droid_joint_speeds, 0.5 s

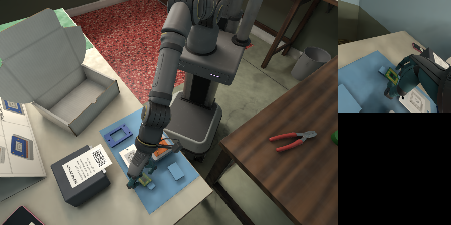R joints 4 57 13 69 -41 20 59, 686 46 7, 7 21 -97, 93 -36 -1, 24, tips 13 14 91, 13 64 91, 5 37 62. Torso joints 505. Base. Camera 824 176 604, -54 -22 -81, -41 91 2

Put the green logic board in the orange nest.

[-0.01, 0.00, -0.02, 0.01, -0.01, -0.02, 0.02, 0.76, 0.001, 0.009, 0.000, 0.002, -0.012, 0.000, 0.000, 0.000, 0.000, 0.000, 0.000, 0.000, 0.000]
